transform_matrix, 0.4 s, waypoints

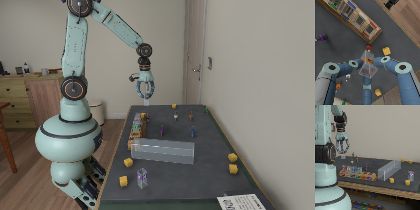R 325 96 179, 1 1 -100, -17 99 1, 24, tips 0 -18 145, 19 10 146, -18 9 146. Base. Camera 392 -961 529, 0 93 -36, 100 0 -2
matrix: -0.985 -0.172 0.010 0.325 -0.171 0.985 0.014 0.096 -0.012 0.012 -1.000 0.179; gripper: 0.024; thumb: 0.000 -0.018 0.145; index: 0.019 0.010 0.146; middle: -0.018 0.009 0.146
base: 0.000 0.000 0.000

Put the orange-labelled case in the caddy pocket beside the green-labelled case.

matrix: -0.999 -0.042 0.006 0.290 -0.042 0.999 0.004 -0.047 -0.006 0.004 -1.000 0.183; gripper: 0.009; thumb: 0.000 -0.011 0.142; index: 0.006 0.004 0.140; middle: -0.005 0.003 0.140
